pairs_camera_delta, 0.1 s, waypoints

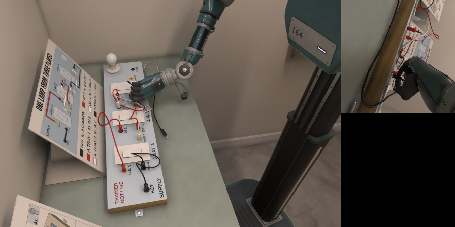R -153 -83 1084, -84 0 54, -42 62 -66, 0, tips 17 36 106, 18 56 109, 6 45 62, -10 43 56, -22 42 51. Base. Camera 787, 1 -69 -72

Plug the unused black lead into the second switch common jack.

position x=+2 y=+3 z=+4 rotation rx=-0.1 ry=+0.8 rz=-0.8 thumb thumb_x=+5 thumb_y=+21 thumb_z=-14 index index_x=+5 index_y=-20 index_z=-15 middle middle_x=+0 middle_y=+0 middle_z=+1 ring ring_x=+0 ring_y=-1 ring_z=+0 little little_x=+0 little_y=+0 little_z=+0 | base forward=+0 left=+0 turn_left=+0.0
